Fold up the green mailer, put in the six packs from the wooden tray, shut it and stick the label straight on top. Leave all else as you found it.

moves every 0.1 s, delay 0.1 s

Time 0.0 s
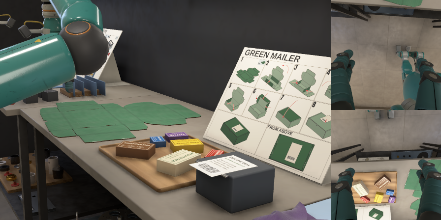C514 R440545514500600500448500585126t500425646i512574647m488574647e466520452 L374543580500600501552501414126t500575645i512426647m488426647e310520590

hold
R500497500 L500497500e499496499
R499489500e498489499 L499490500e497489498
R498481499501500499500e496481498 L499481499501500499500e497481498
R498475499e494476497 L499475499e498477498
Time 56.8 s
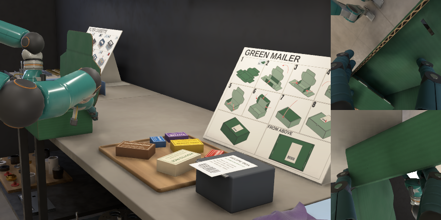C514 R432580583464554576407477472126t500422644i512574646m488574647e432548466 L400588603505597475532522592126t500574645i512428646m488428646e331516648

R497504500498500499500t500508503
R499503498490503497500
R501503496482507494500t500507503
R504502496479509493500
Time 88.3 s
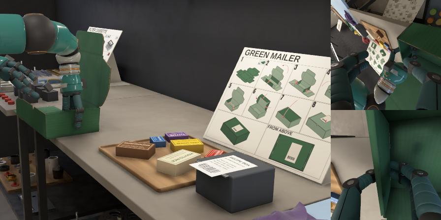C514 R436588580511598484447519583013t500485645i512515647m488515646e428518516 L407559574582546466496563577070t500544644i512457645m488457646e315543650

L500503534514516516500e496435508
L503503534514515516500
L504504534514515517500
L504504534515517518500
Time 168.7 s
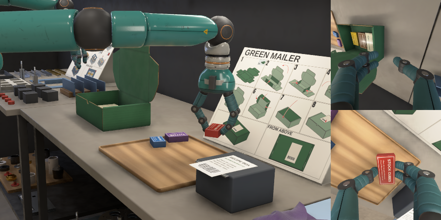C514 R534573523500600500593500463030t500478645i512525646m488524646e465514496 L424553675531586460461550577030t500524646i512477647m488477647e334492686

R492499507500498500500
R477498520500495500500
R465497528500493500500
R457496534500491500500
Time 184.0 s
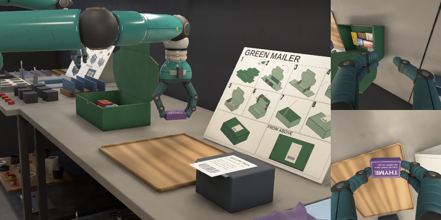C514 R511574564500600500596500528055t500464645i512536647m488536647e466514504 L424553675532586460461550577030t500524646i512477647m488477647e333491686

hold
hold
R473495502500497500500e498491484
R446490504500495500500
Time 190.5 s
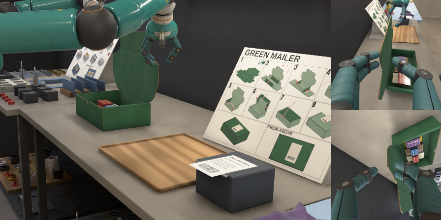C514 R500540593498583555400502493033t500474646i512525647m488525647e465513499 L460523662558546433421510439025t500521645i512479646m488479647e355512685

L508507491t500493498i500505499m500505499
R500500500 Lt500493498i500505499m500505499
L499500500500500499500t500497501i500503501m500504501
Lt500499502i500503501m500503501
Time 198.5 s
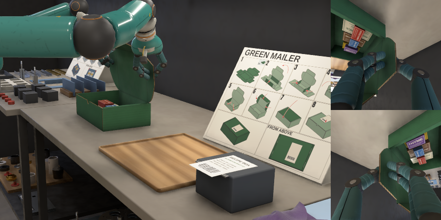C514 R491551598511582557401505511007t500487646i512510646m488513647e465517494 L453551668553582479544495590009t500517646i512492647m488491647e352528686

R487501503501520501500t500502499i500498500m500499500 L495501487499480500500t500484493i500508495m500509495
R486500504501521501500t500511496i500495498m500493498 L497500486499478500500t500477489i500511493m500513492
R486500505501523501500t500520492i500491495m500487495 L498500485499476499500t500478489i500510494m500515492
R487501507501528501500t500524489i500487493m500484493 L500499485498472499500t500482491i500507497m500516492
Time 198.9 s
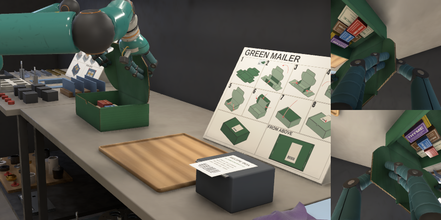C514 R486551599526581553408504540008t500484646i512506646m488513647e464515494 L451552663558581494515496599000t500513644i512500643m488492646e349527687

R487500511502532501500t500520490m500484493 L502499484498469499500m500515493
R488500513502532501500t500519490i500491495m500484493 L504500485499468499500m500513494
R489500514502530501500i500490495m500487494 L506500485499470499500i500508496
R492500514501525501500m500489495 L508500486499475499500m500511495
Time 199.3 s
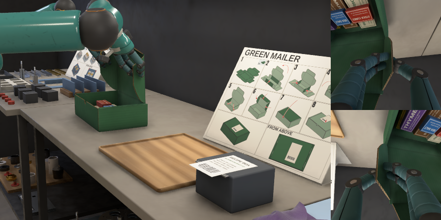C514 R481552602546580538435501576000t500489645i512502644m488507645e466514506 L451552657556581519471498596000t500513644i512500643m488495645e357527684

R493500514501519500500m500491496 L509500488499480499500
R494501513501515499500i500487494 L507501489500484498500
R493502510502512498500 L505502490501488497500i500511495m500508497
R491503506504507496500i500486493m500495498 L500503492502494495500
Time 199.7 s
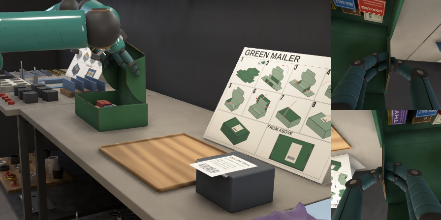C514 R479552606556580523462499593000t500489645i512504645m488504644e465514520 L453552652549580534442501581000t500513644i512498643m488498644e369527677

R490506501505502493500i500485492 L495505494504498492500t500482492i500513494m500506497
R489509497505499489500 L491508494506500489500
R487512495506499486500e500508496 L490511493508501487500
R487514495507499485500e500511498 L489513493509501486500i500514492m500505497
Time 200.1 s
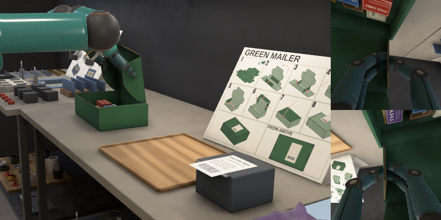C514 R476553606566571525469496595000t500489645i512504645m488504644e465517522 L451553650556571542437504578000t500513644i512498644m488498644e368530677

R487516495508499485500i500484491m500497498e500515500 L489514494509500485500
R488518495508499486500 L489516495509500485500
R490519495507499486500 L491516496509501486500
R493519495506499487500 L492515497508501487500
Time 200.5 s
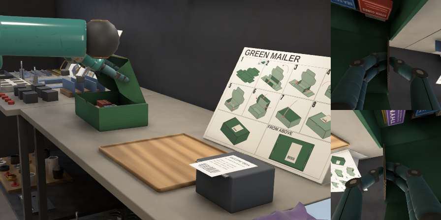C514 R470557603580550532467491594000t500489645i512504645m488504644e465522521 L446558647570551550438508578000t500513644i512498644m488498644e362538679

R495518496505499489500 L493514499507501488500i500514492m500504498
R496516495505500490500 L494512499506500490500
R497515495504500491500 L495511499506500491500
R499511498502500494500 L498506500504500494500
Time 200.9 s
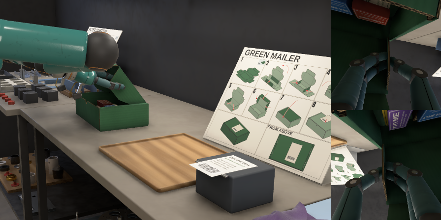C514 R467563600587532537465488593000t500490644i512503644m488505644e464529523 L442564646578532554441512580000t500512644i512498644m488497644e358545679

R501507500 L500502500
Rt500518491i500483491m500494498 Lt500483492i500515491
hold
hold
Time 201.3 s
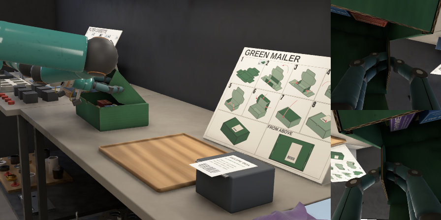C514 R467564600589525538464487593000t500490644i512503644m488506644e463532523 L441565646580526555441512580000t500512644i512498644m488497644e356548678

R504505502498499500500 L502500500
R507505504498498500500 L504500501501499500500
R509505505499498500500 L505500501501498500500
R508505505499498501500 L504500500501497500500
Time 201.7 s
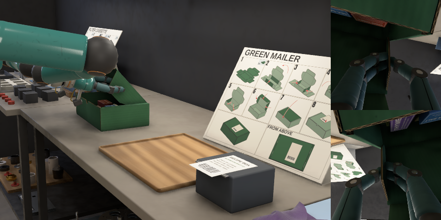C514 R468564600589525539463488592000t500490644i512503644m488506644e463531522 L442565647579526555441512580000t500512645i512498643m488497644e357548678

R508505504499497501500i500483490m500495499 L504500500
R507505504499497500500 L504500500500498500500i500516490m500504498
R505505503
hold
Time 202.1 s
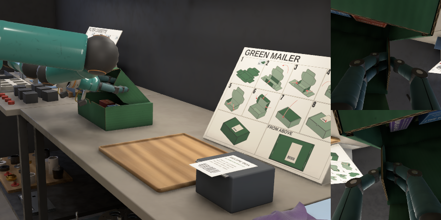C514 R470564602587525542460487591000t500490644i512503644m488506645e464530520 L443566647577525558438512577000t500512645i512498643m488497644e359549677

Lm500503499
hold
Lt500487494i500513493m500502500
L501499499t500495498i500504498m500501500
Lt500501500i500499500m500499500
Ri500482489 L500499499t500502500i500498500m500498500
L497499498501501501500t500499500i500500499m500500499
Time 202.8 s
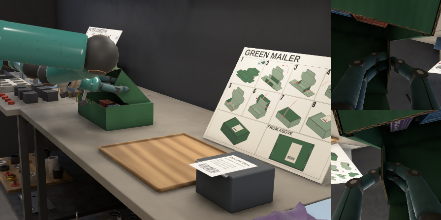C514 R471564602587524543459487590000t500490644i512503644m488506645e464530520 L443565647577525558437513577000t500514645i512497644m488497645e359549676

L486501496502505502500t500499500i500499500m500499500
L474503494503510504500t500502499i500496500m500496500e478491514
L472505494503511506500t500509499i500486502m500485501e476488515
L475507496502508508500t500505499i500491502m500491501e480489512
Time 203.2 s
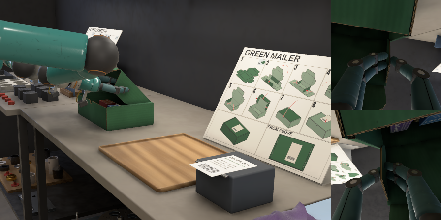C514 R471565602587525543459487590000t500490644i512503644m488506645e464530520 L437566645581526553444508582004t500517646i512496643m488495645e355547679

L476508502502501514500t500508499i500487502m500488501
L476508510503496520500t500504500i500490501m500491501
L483501520501498526500i500491501m500491501e492479509
L490494528497503529500t500501501i500493501m500493501
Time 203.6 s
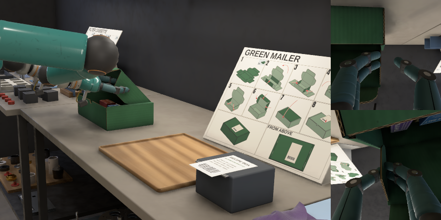C514 R471565602587525543459487590000t500490644i512503644m488506645e464530520 L425569646574544551447491584029t500526645i512480646m488480646e350543683

L494486531495507530500t500503501i500494501m500494501
L497478530494511529500t500502500i500496500
L501471527493515529500t500506500i500493500m500493500
L504465524493518528500t500501500i500498500m500498500
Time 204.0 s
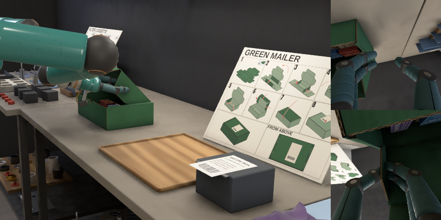C514 R471565602587525543459487590000t500490644i512503644m488506645e464530520 L422562659553575540466476591038t500528645i512473646m488473647e340523689

L508467516492523523500t500506500i500494500m500494499
Ri500481488m500495498 L512474506491528517500t500502500i500498500m500498500
L514481499491530513500t500506500i500494500m500494500
L516484495491531512500t500502500i500498500m500498500
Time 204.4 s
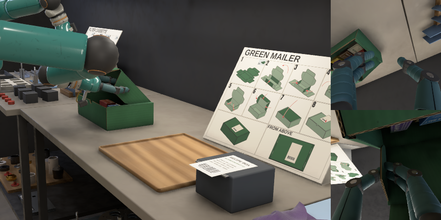C514 R471565602587525543459487590000t500490644i512503644m488506645e464530520 L426549664537592514508482598047t500533645i512469647m488468647e339510689

L517485493491532511500t500505500i500495500m500495500
L518485493491531511500t500502500i500498500m500498500
L520486489490530511500t500504500i500495500m500496500
L523488482487529510500t500502500i500498500m500498500
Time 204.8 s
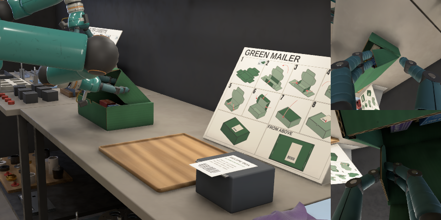C514 R471565602587525543459487590000t500490644i512503644m488506645e464530520 L432543661523597490549498587055t500537645i512465646m488465647e351510686

L526491473483525510500t500504500i500495500m500496500
L529494464480521510500i500497500e554497466
Re500497502 L528499462482516508500m500497500e546495465
Rt500517492 L522504467487510504500e534500472
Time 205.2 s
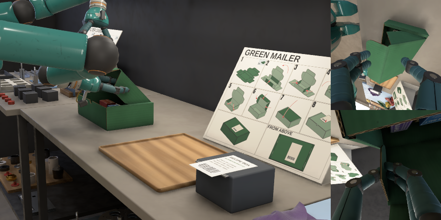C514 R471565602587525543459487590000t500490644i512503644m488506645e464530520 L444538646495591458578530556063t500541645i512460646m488461647e373509674

L514510475493506501500t500499500i500501500m500501500
L508516481498502499500m500501500
L504518484501500498500t500498500i500502500m500502500
L503519486502499498500t500494500i500505500m500505500
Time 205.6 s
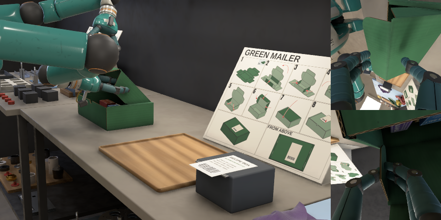C514 R471565602587525543459487590000t500490645i512503644m488506645e464529520 L449543634490587451581535546063t500540645i512461646m488461647e383511665

Rt500509496i500490494m500498499 L503515489501499498500t500498500i500502500m500502500
Rt500501500i500499500m500499500 L501507495t500501500i500500501
R500503501t500499500i500501500m500502500 Lt500502500i500499500m500499500
R499502501t500498500i500503500m500503500
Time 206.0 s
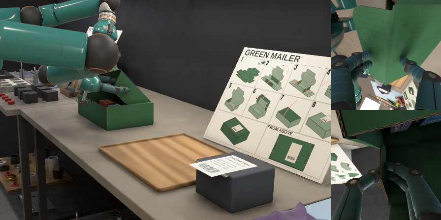C514 R471565602587525543459487590000t500488645i512503644m488507646e464529520 L450548631492588452581533548058t500538645i512463647m488463647e383515666

R492503495498499500500t500500499i500501500m500501500
R479503487496496499500t500500499i500502500m500502500
R473504482494494499500t500493499i500511501m500509500
R477505481493493501500t500490500i500514502m500512501
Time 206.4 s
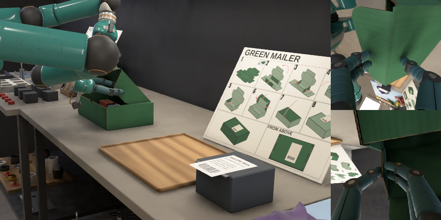C514 R464566599585526545455491589005t500485645i512506644m488509645e464530520 L450548631492587452581533548059t500539645i512462647m488463647e382515666

R485507479489496504500t500491500e502492490
R493508476483503506500t500496500i500508501m500507501e502490497
R503504475486507509500i500506501e502491492
R514496477496509513500t500501500m500503500e504489473
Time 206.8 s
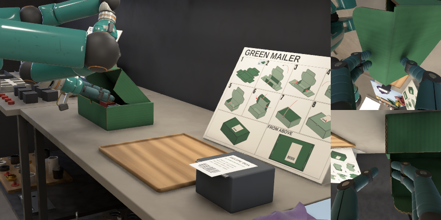C514 R459569590582538543453503588026t500476645i512518646m488520646e465528517 L450548631493587452581533548059t500539645i512462647m488463647e382515666

R521490477504510515500t500500501e503484459
R523489477507510516500
R518493482505508513500i500501500
R508496492
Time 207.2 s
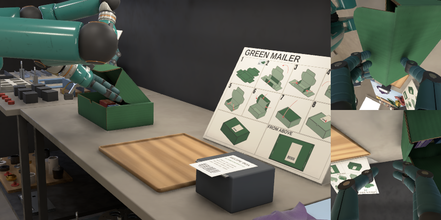C514 R466566579577555532466493594029t500476646i512522646m488522646e465522501 L450548631493588452582533548059t500539645i512462647m488463647e382515666

R502499499501501502500
hold
hold
R509495499508506504500 L497506499505500491500
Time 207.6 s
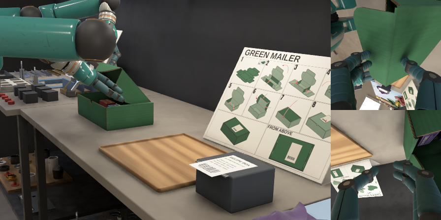C514 R468565577575559531469489595030t500476646i512523647m488523646e465520497 L450548631492587452581533548060t500539645i512462647m488463647e382515666

R518491497517513508500 L493512498511500483500t500499500i500501500m500501500
R520489497520515510500 L490514497512499480500m500501500e467504527
R520489497520515510500 L491514497512499480500i500501500
R521490497519515510500 L493514497512499480500t500494500i500504500m500504500
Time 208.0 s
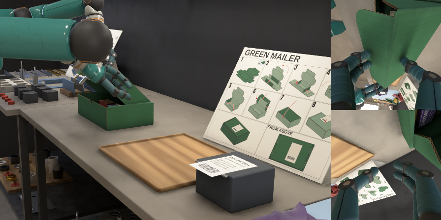C514 R475561576573560532490463592030t500476646i512523647m488523646e464520491 L448553630515593466586505551059t500538645i512462646m488463647e373516675

R521490496520515510500t500502499 L494515497512500480500i500505500
R521489497520515510500t500501499i500499500m500499500e496496484 L495515497512500480500
R519490497518514509500t500501500 L496515498512500480500t500498499
R512493498511508506500 L497516498511501481500
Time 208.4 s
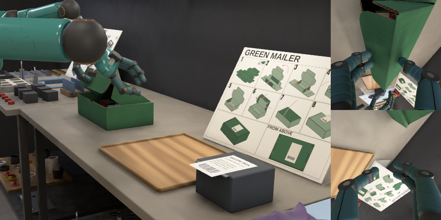C514 R484557574572561533517438577028t500477645i512522646m488522646e462519483 L446559629543589483582470549052t500534645i512464646m488467647e362519682

R504498500504503502500 L498515499510500482500
L498514500509500484500
L498514499508500487500
L497513498503499496500
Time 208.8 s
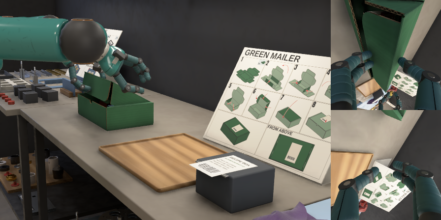C514 R486556574571562534523434571027t500477646i512522646m488522646e461519481 L445564628563578493572446543051t500533645i512464646m488467647e355524685

L496513496498499506500t500496500i500506500m500504499
L496511495497498511500
L496508494496498514500t500495500i500504500m500502500
L496511493494499517500t500497500i500498500m500499501
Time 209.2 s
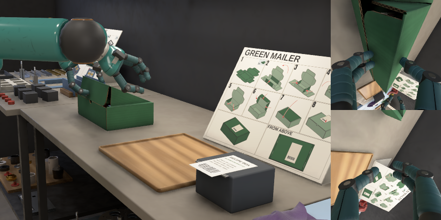C514 R486555574571561534523434571027t500477646i512522646m488522646e461519481 L443567627560580495573448544052t500537645i512468647m488470646e356525684

L496513493493499519500t500496500m500498501
L496516494490500522500i500498500m500498500
L497520495488501524500t500491500
L497525495489501521500
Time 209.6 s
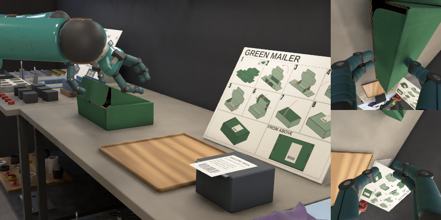C514 R486556574571561534523434571027t500477646i512522646m488522646e461519481 L441567625541590487581470550063t500547644i512466647m488468647e361522682

L500519497492501514500t500489500
L499505499496501507500t500492500
L498506498498501504500
L498507499t500493499
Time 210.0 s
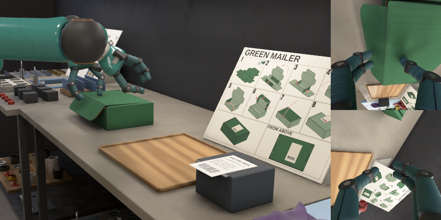C514 R486555574571561534523434571027t500477646i512522646m488522646e461519481 L440574624525594479585489551053t500537645i512466647m488468647e365525680

Lt500493499
Lt500492499
hold
hold
L498501498499500502500t500492500
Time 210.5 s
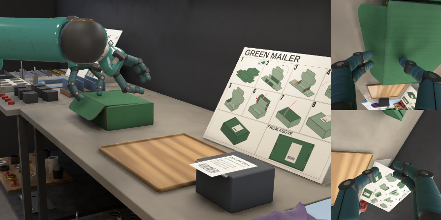C514 R486556574571562534523434571027t500477646i512522646m488522646e461519481 L441574624525594479585488551052t500536644i512466647m488468646e365526680

L499496498500500501500
L500492498501500499500
L501487499501501498500t500501500i500498500m500497500
L502485503498501499500t500504500
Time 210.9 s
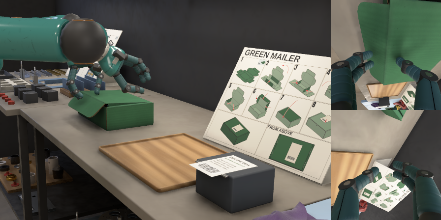C514 R486556574571561534523434571027t500477646i512522646m488522646e461519481 L440571623527594480585487551045t500529644i512466647m488467646e365525680

L503483505495500501500m500498500
L504482506494500502500t500507500i500496500m500496500e498491501
L505481506493501503500i500498500m500498500
L507481507493500507500t500506500i500497500m500497500
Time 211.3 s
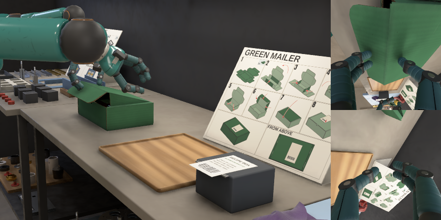C514 R486555574571561534523434571027t500477646i512522646m488522646e461519481 L442563625525593473586491551055t500535644i512463647m488464646e364521680

L509482506492500512500m500498500
L510482505492500513500m500497500
L509483505493500512500t500502501
L505489503496500507500
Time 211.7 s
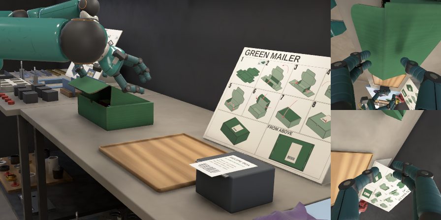C514 R486556574571561534523434571027t500477646i512522646m488522646e461519481 L445555628510592462585512551061t500539644i512461647m488461646e370518677

hold
hold
L500501500500500500500
hold
R504504508499492502500 L499504497501500498500t500503500i500497500m500497500
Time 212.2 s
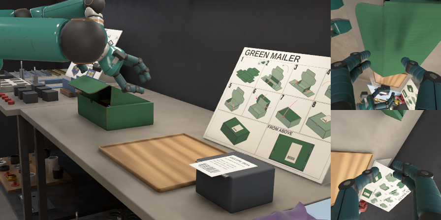C514 R486556574571561534523434571027t500477646i512522646m488522646e461519481 L446553628506591460585516550063t500541645i512461647m488461646e373517674

R511508523497479506500 L498508491503500495500
R516511533497470508500 L497511487505500493500t500504500i500495500m500496500
R518511536497467508500 L497512485505500492500t500503500m500497500
R517510535497468508500e505494514 L497510488504500493500
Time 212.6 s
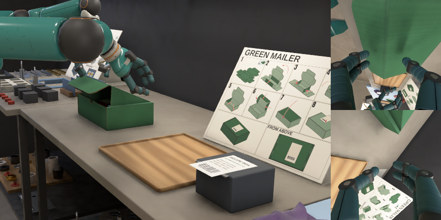C514 R490559583555568548508438578027t500477646i512522646m488522646e461518480 L445556625512592464586509551069t500543645i512458647m488458646e372518676

R516508533498471507500e507495522
R516508532498473507500
R516508531498474506500
R514509530498474506500
